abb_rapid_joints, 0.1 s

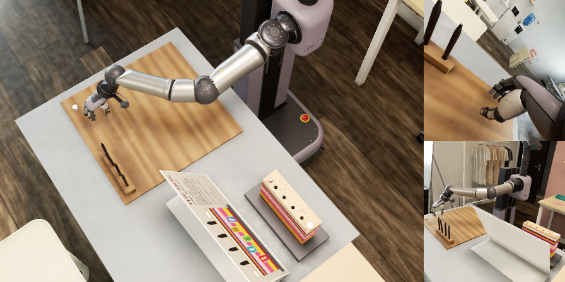R joints 73 78 -74 65 118 -61 -45, -133 -733 86, 1 1 -100, -26 -97 -1, 31, tips 12 18 105, 18 61 106, 3 61 105, -11 61 102. Torso joints 736. Base. Camera 801 -876 1576, -38 24 -90, 58 82 -2
MoveAbsJ [73.2,78.2,-74.1,64.7,118.3,-61.4,-45.1], vmax, fine, tool0;
g_MoveTo 30.6;
Set_thumb [12.1,18.0,104.9];
Set_index [17.8,61.3,105.8];
Set_middle [3.2,61.1,105.3];
Set_ring [-10.9,61.1,102.3];
Set_torso [735.6];
Set_base [0.0,0.0,0.0];

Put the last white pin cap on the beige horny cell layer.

MoveAbsJ [74.8,88.7,-68.2,48.9,108.9,-54.3,-39.9], vmax, fine, tool0;
g_MoveTo 31.0;
Set_thumb [12.4,18.0,104.9];
Set_middle [3.3,61.6,105.3];
Set_base [-0.2,0.0,0.0];
